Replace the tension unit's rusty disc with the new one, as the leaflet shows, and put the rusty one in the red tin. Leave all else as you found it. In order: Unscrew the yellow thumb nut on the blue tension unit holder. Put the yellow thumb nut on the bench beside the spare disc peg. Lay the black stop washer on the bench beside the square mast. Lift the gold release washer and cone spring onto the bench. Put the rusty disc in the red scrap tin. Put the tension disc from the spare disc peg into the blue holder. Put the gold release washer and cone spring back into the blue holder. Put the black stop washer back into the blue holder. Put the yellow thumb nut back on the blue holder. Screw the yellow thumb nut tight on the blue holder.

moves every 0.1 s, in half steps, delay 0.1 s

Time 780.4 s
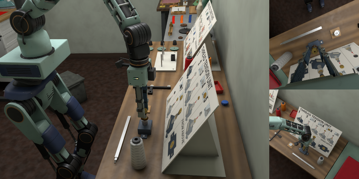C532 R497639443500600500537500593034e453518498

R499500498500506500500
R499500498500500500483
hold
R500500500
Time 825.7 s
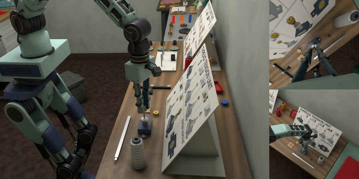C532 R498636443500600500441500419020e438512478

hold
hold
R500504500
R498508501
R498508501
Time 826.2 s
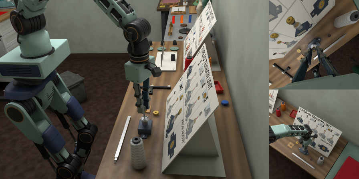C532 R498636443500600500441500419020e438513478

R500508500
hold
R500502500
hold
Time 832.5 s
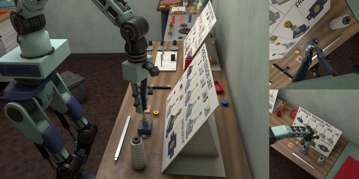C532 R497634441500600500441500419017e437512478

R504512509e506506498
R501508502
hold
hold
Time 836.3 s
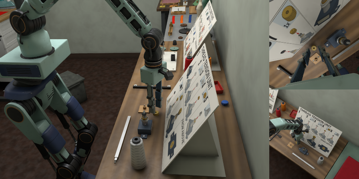C532 R509654466500600500441500419036e451522486

hold
hold
hold
R500506500
R500512500
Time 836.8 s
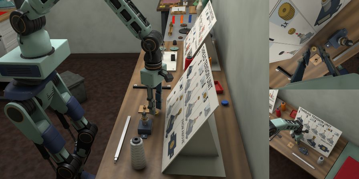C532 R509655466500600500441500419036e452522486

R500516500
R500516500
R500514500
R500510500
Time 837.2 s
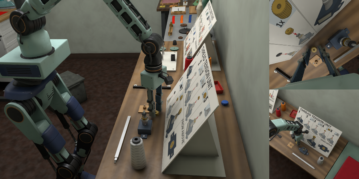C532 R509658466500600500441500419036e453525486

hold
hold
R500500500500500500482
hold
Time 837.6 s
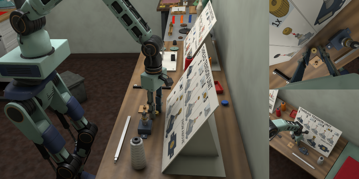C532 R509659466500600500441500419036e453525486

hold
hold
hold
hold
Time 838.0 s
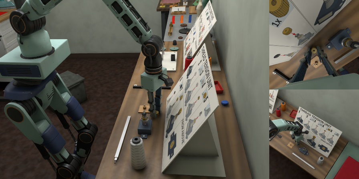C532 R509659466500600500441500419024e453525486

R500498500
R500488500500500500490
R500476500
R500456500500494500500
R500440500500488500500
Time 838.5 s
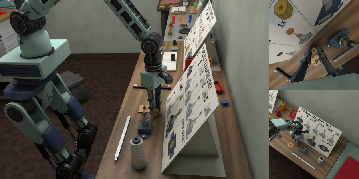C532 R509654466500600500442500418024e451521486

R500430497500478500500
R497430492501470502500
R490436480501466502500
R485444469501466502500
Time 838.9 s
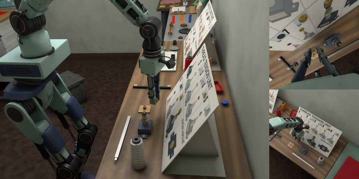C532 R509639464500600500460500408024e444513486

R477460455501466502500
R471476444500466500500
R467490435500472500500
R465498436500478500500
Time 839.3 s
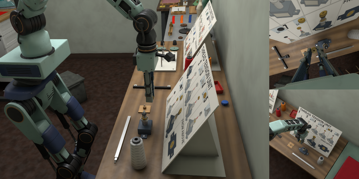C532 R503632452500600500483500401024e438511480

R471506444500488500500
R479512458
R489514478
R497512492
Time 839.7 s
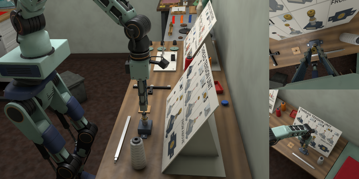C532 R498634443500600500488500401024e435512475

R500508500
hold
R500500500
hold
R500500500
R500504500
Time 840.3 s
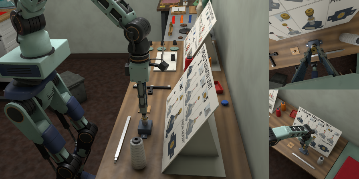C532 R498635443500600500488500401024e435513474

R500506500
R500508500
R500508500
hold
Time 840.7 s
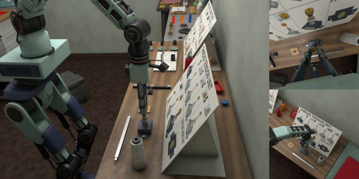C532 R498637443500600500488500401024e436513474

hold
hold
R500504500
R500506500500506500500
R500506500500540500500e505502504
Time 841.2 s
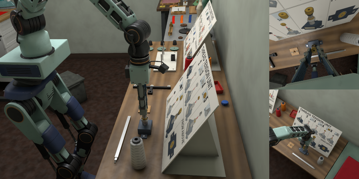C532 R498638443500600500487500401024e436514474

R500502500500578500500
R499502498500596500500
R499502498500598500500
R499502498500598500500
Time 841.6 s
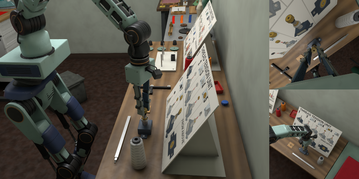C532 R498638443500600500429500429024e439513478

R499502498498600501500
R499502498498600501500
R499502498498600501500
R499502498498598501500
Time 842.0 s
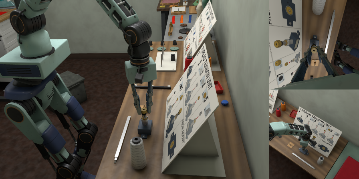C532 R498638443500600500400500497024e444514485

R498500497498598501500
R498500497498600501500
R498500497498600501500
R498500497498600501500
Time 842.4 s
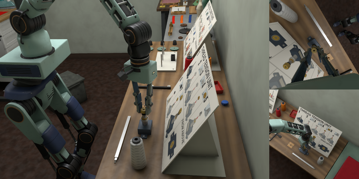C532 R498638443500600501425500566024e448515491

R498500497498598501500
R498500497498598501500
R498500497498598501500e517510522
R496500498498598501500
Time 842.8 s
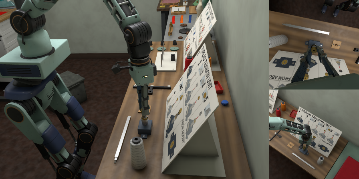C532 R498638443500600500490500599024e451517496

R496500498498594501500
R496500498498566501500
R496500498498532501510
R496500498498512501500
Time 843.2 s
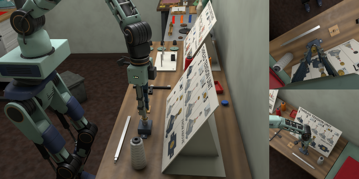C532 R498638443501600500538500592024e454519500

hold
R501500502
R501500502501492502500
R501500502501454502500
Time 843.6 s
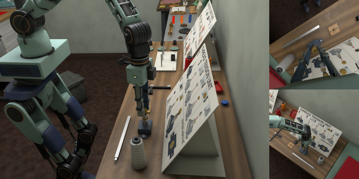C532 R498638443500600500538500593034e454519500

R500500500500412500500
R500498500500392500500
R500498500501390502500
R502500499503390500500
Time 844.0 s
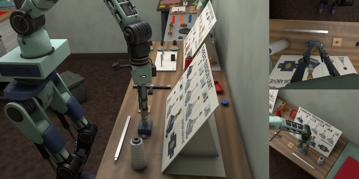C532 R498638443499600500466500594034e450516495

R500500500502388499500
R500500500502388499500
R501500502500390500500
R500500500500390500500
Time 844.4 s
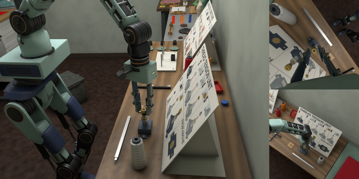C532 R498638443500600500407500538034e446514488

R500500500501390502500
R500500500501390502500
R500500500502390499500
R500500500502390499500
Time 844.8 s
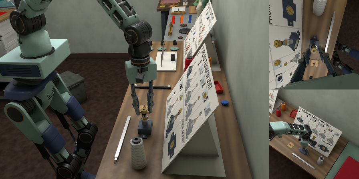C532 R498638443500600500410500457034e442513482

R500500500500390500500
R501500502500390500500
R500500500501390502500e475504463
R498500501501390502500
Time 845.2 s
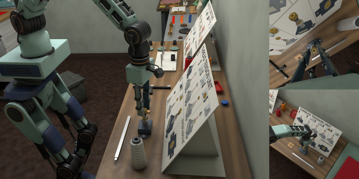C532 R498638443500600500471500404034e437514475

R500502500502390499500
R500502500502390499500
R500500500500390500500
R500500500500390500500
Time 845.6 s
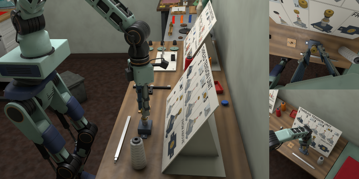C532 R498638443500600500551500414034e433515468

R500500500500388500500
R500500500500390500500
R500500503501390502500
R501502502501390502500
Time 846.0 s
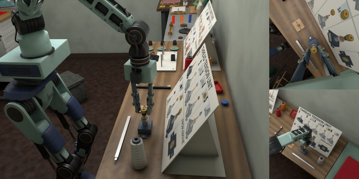C532 R498638443500600500598500480034e429518462

R500502500502390499500
R500500500502390499500
R499498498500398500500
R500500500500436500500
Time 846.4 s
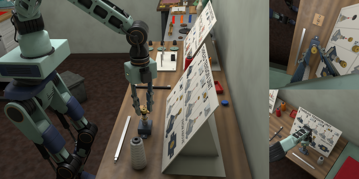C532 R498638443500600500582500557034e425521456

R500502500500478500500
R500502500500496500500
R500500500500500500484
hold
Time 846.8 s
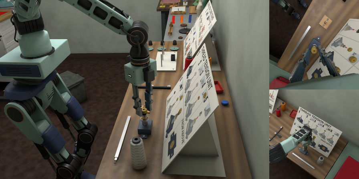C532 R498638443500600500575500566031e424522455

hold
hold
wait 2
R500500500500500500490
hold
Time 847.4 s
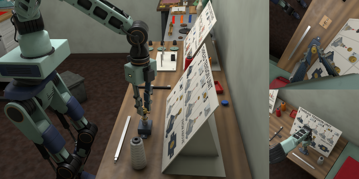C532 R498638443500600500576500565024e424522455

hold
hold
hold
R500500500500546500500
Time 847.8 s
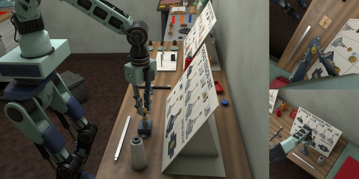C532 R498638443500600500576500565023e424522455

R500500500500592500500e510488517
R500500500500610500500
R500500500500608500500
R500500500500610500500
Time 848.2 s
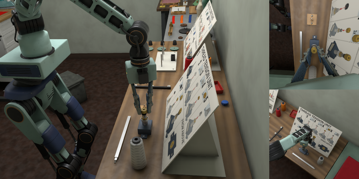C532 R498638443500600500600500497023e427519460

R500500500498610501500
R500500500498608501500
R500500500498608501500
R500500500498608501500
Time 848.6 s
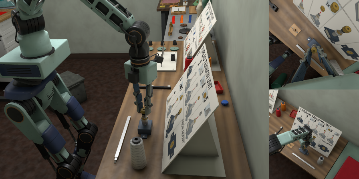C532 R498638443500600500566500424023e432516467

R500500500498610501500
R500500500498610501500
R499500498498608501500
R499500498498608501500
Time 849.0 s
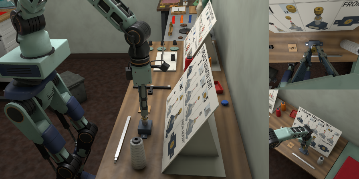C532 R498638443500600501489501401023e436514473

R499500498498608501500
R499500498498610501500
R499500498498610501500
R499500498498610501500e517500527
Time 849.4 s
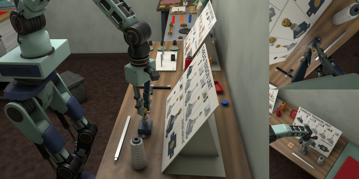C532 R498638443500600501420501440023e441513480

R499500498498610501500
R499500498498610501500
R499500498498610501500
R499500498500608503500
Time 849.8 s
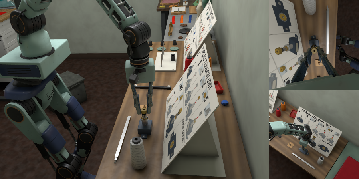C532 R498638443501600501402501519023e444514486

R499500498500608503500
R499500498498610501500
R499500498498610501500
R499500498498610501500
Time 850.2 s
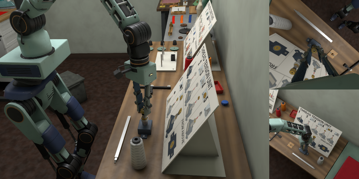C532 R498638443501600500447500585023e449515493

R499498498498610501500
R499498498498610501500
R499498498498602501500
R499498498498570501500
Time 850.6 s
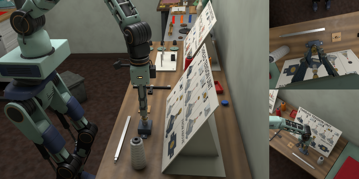C532 R498639443500600500525500597023e454518499

R499498498500534500510
hold
R499498498498502501500
hold
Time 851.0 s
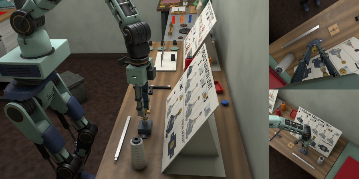C532 R498638443500600500540500592034e454519501

R501502502501492502500
R500502500501454502500
R500502500500412500500
R501500502500392500500
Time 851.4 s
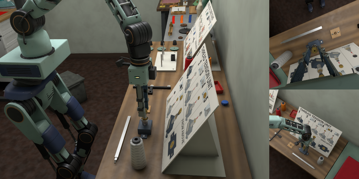C532 R498638443500600500507500600034e453518498

R498500501500388500500e475484463
R500500500502390499500
R500500500503390500500
R500500500501390502500
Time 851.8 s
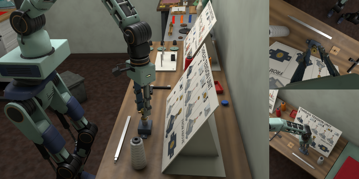C532 R498638443500600500431500572034e448515491

R500500500500390500500
R500500500500388500500
R500500500500390500500
R501500502503390500500
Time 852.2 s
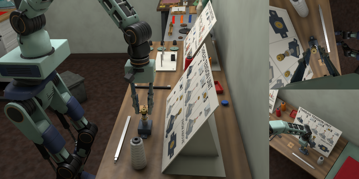C532 R498638443500600499400500497034e444514485

R500500500503390500500
R500500500500390500500
R500500500500390500500
R500500500500390500500
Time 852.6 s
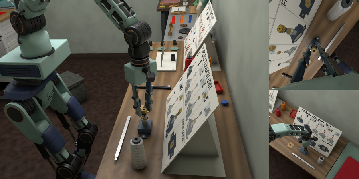C532 R498638443500600500435500424034e439514478

R500500500500390500500
R500500500501390502500
R498500501501390502500
R500500500502388499500
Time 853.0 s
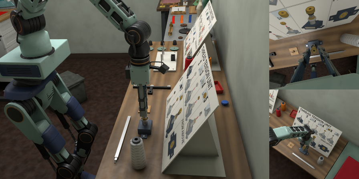C532 R498638443500600500512500401034e435514472

R500500500502388499500
R500502500500390500500e477512462
R500502500500390500500
R500500500500390500500
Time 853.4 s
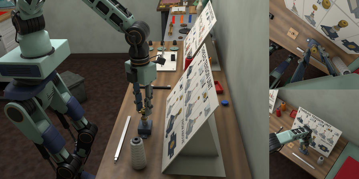C532 R498638443500600500582500442034e430517464

R498500501500390500500
R501500502500390500500
R500500500501390502500
R500500500501388502500
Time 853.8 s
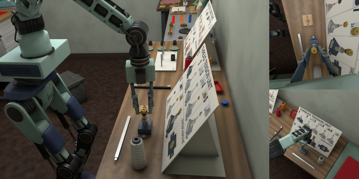C532 R498638443500600500598500521034e426520458

R500500500502396499500
R500500500502438499500
R500500500500478500500
R501502502500496500500
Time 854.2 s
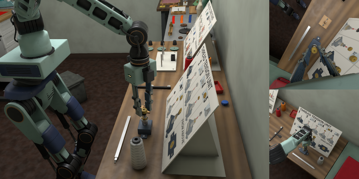C532 R498638443500600500576500565034e424522455

R500502500500500500484
R500500500
hold
hold
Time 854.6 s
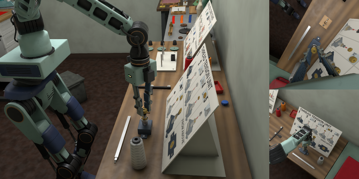C532 R498638443500600500576500565024e424522455

hold
hold
R500498500500500500490
hold
hold
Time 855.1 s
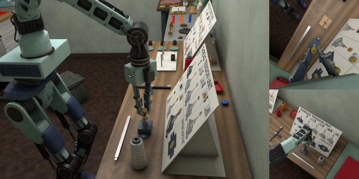C532 R498638443500600500576500565023e424522455

hold
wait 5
R500498500500546500500
R500498500500592500500
R500498500499608498500
